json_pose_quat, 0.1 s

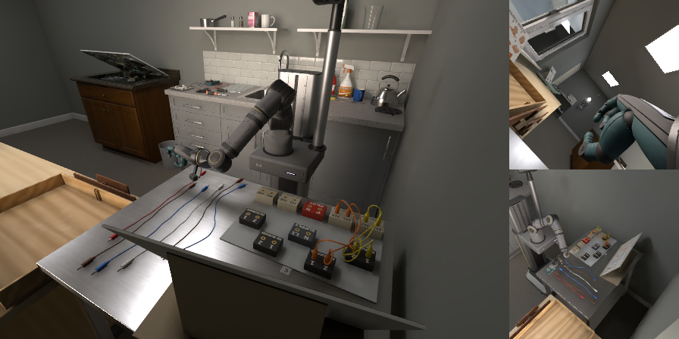R 505 -239 192, -4 -75 -66, 4 -66 75, 11, tips 14 22 91, 14 57 92, 5 36 62. Base. Camera 1099 415 621, -77 -40 -49, -47 88 1
{"arm": {"position": [0.505, -0.239, 0.192], "rotation": [0.410, 0.912, 0.007, -0.027], "gripper": 0.011, "thumb": [0.014, 0.022, 0.091], "index": [0.014, 0.057, 0.092], "middle": [0.005, 0.036, 0.062]}, "base": [0.000, 0.000, 0.000]}

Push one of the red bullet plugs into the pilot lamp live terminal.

{"arm": {"position": [0.442, -0.223, 0.190], "rotation": [0.221, 0.951, -0.024, -0.215], "gripper": 0.012, "middle": [0.005, 0.037, 0.062]}}
